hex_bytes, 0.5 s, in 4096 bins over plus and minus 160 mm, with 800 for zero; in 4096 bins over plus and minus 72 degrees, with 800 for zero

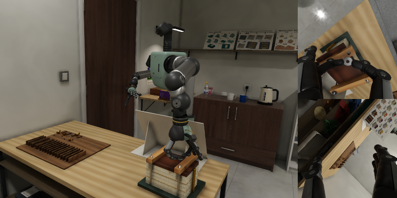R -150 391 1760, -8 56 -83, 50 -69 -52, 126, tips 0 -76 145, 23 74 147, 0 74 147, -23 74 147. L 139 402 773, 6 100 0, -94 5 -33, 16, tips 0 18 129, 23 -82 144, 0 -15 131, -23 -82 144. Base. Camera 592, 1 21 98, 100 -4 0

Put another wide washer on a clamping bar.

80080080080080080000080080080080080080080080080080080080083E8138C18007F0801FD7800800800800800800800800800800800800800800800
